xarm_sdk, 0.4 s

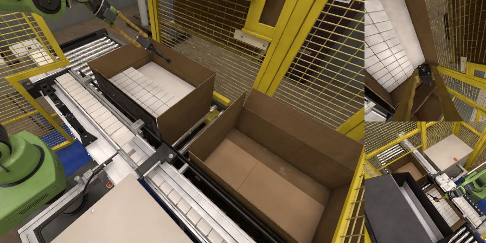R 716 -128 1147, 59 -31 -75, 76 -9 64, 29. Camera 310 -747 1515, 45 42 -79, 68 -73 0
arm.set_servo_cartesian([715.8, -127.5, 1146.8, 139.3, 10.5, 74.3])
arm.set_gripper_position(254)

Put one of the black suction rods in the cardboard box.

arm.set_servo_cartesian([732.0, -225.3, 1125.5, 139.8, 18.2, 72.3])
arm.set_gripper_position(0)
